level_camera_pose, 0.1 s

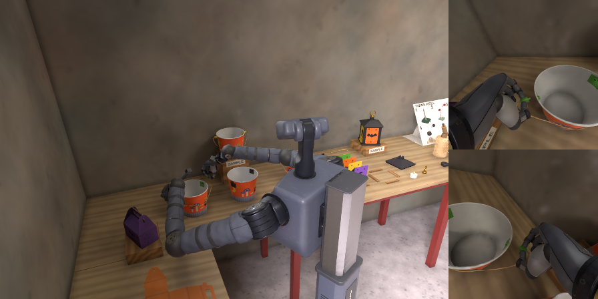R -156 914 1557, -20 98 -8, -74 -10 66, 1, tips 18 35 106, 19 56 108, 6 45 63, -10 43 55, -22 42 51. L -310 913 1376, 16 91 38, 81 10 -58, 1, tips 18 -34 107, 19 -55 109, 7 -45 63, -10 -43 56, -22 -42 51. Base. Camera 1063, -3 43 90, 100 7 0
R461729639480598492426490566001t500500500i500500500m500500500r500500500l500500500 L423728594516591538581510442001t500500500i500500500m500500500r500500500l500500500 B500500500

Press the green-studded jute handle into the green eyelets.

R459729641480598492426490567000t502514492i503486492r499499500l501500500 L421729595516591539582510443000t502481489i504519488
